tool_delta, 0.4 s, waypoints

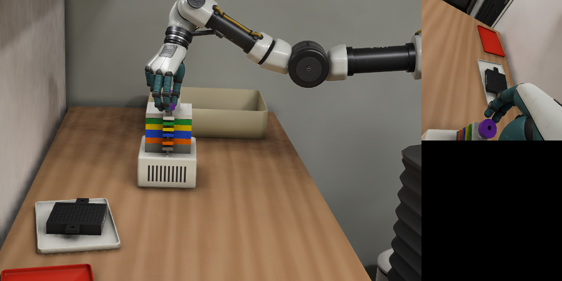R -78 415 1599, 0 100 0, -40 0 -91, 33, tips 15 23 124, 24 71 126, 6 71 126, -10 40 60, -21 39 54. Base. Camera 623, 1 30 95, 100 -5 0

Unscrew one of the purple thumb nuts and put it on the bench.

R501500500500500569499t500500500i500500500m500500499r500500504l500500505 B500500500
